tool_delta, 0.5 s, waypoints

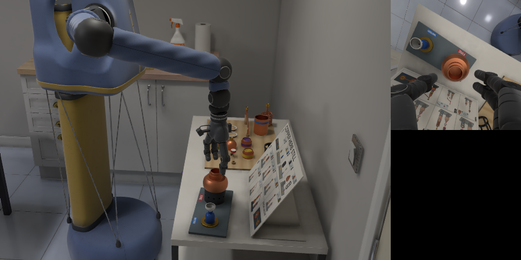R 95 818 1426, 1 100 1, -34 -1 94, 81, tips 0 -53 176, 15 51 178, -15 51 178. Base. Camera 994, 1 43 90, 100 -2 0

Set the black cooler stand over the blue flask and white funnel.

R349579414500501491502t500499500i500501500m500501500 B500500500
